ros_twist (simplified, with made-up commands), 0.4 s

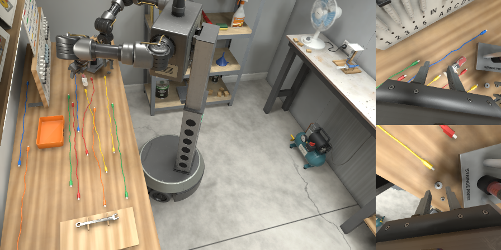R 504 -112 905, 1 0 -100, 98 -18 1, 36. L 600 118 974, 45 -12 -88, -26 -97 0, 43. Base. Camera -222 1304 2050, 7 -68 -73, -97 -22 12

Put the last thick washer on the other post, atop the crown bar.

right_twist: {linear: {x: 0.001, y: 0.001, z: -0.063}, angular: {x: 0.00, y: 0.00, z: 0.00}}
right_gripper: {position: 0.036}
left_twist: {linear: {x: 0.000, y: 0.000, z: 0.000}, angular: {x: 0.00, y: 0.00, z: 0.00}}
left_gripper: {position: 0.043}
cmd_vel: {linear: {x: 0.000, y: 0.000}, angular: {z: 0.000}}
